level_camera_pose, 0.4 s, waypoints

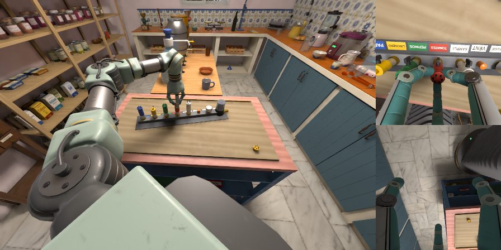R 530 307 -28, 0 100 0, -78 0 62, 142, tips 0 -82 147, 71 41 147, -71 41 147. L -65 445 589, 0 100 0, 74 0 67, 22, tips 0 17 145, 18 -8 146, -17 -12 145. Base. Head 39 46. Camera 574, 0 73 69, 100 0 0
R632577243500600500422500562142t500500500i500500500m500500500 L484611397500600500574500567022t500500500i500500500m500500500 B500500500 E500500

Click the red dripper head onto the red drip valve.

L484611397500600500575500566000t500491496i487507494m511507494
